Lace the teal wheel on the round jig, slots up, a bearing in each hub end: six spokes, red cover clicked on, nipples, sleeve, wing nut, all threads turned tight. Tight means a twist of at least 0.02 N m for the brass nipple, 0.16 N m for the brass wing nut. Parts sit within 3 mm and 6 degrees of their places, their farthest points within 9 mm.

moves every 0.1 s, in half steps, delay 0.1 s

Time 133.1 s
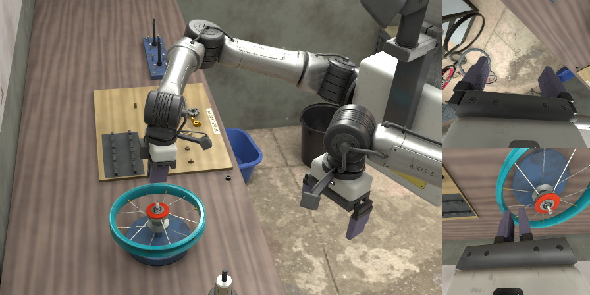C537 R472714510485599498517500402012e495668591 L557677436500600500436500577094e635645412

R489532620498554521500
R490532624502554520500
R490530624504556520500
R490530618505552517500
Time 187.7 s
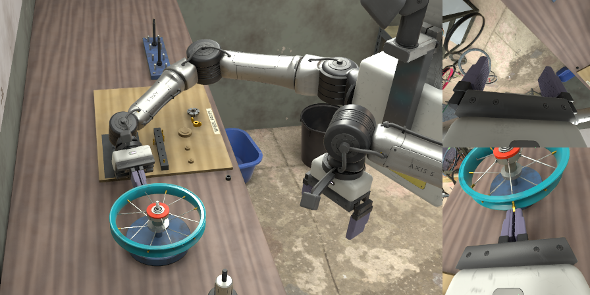C537 R463732511535539415408500462002e498695611 L557677436500600500436500577094e635645412

hold
hold
R499498496494504513500
R498498492489508527500
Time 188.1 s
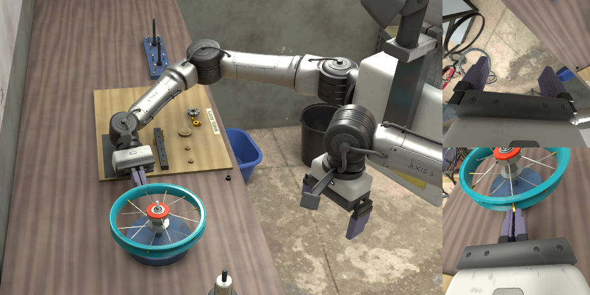C537 R463732510533539414407496462002e498695612 L557677436500600500436500577094e635645412

R498498492486508533500e508500521
R500498492486508531500e508500519
R500498492492504520500
R503500493499500504500
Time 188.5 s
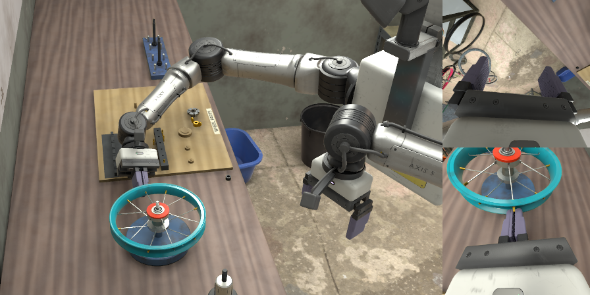C537 R463731509521537410409474468002e499695615 L557677436500600500436500577094e635644412

R505500493508494480500
R509500494518490458500
R509500496523486442500
R510500498525486440500
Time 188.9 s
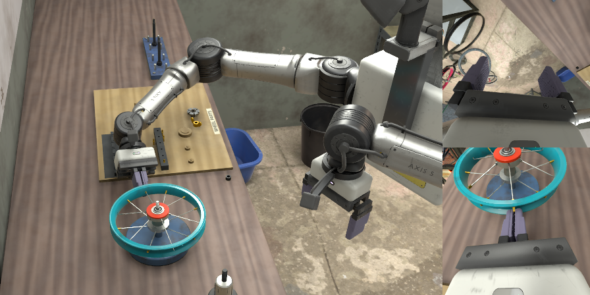C537 R464731509535539415408500462002e497694610 L557677436500600500436500577094e635644412

R509498496521488451500
R507498497516490466500
R504500499508494480500
R500502502502498491500
